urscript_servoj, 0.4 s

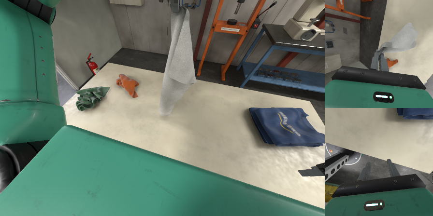R joints 70 105 -81 131 87 -78 -2, 328 -499 1021, 1 0 -100, 48 -88 0, 50. L joints 117 34 -74 110 83 -101 -16, 553 111 1406, 64 -1 -77, -77 0 -64, 5. Torso joints 710. Base. Head 17 54. Camera 123 21 1491, 55 17 -82, 30 -95 0
servoj([1.2297, 1.8392, -1.4184, 2.2849, 1.5206, -1.3697, -0.0384]) # right
rq_move(140) # right
servoj([2.0473, 0.5915, -1.2881, 1.9210, 1.4505, -1.7695, -0.2781]) # left
rq_move(244) # left
set_torso([0.710])
set_base([0.000, 0.000, 0.0000])
set_head([0.3018, 0.9510])

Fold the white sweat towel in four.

servoj([2.0479, 0.5903, -1.2881, 1.9216, 1.4492, -1.7696, -0.2769]) # left
set_base([0.000, 0.000, -0.0001])
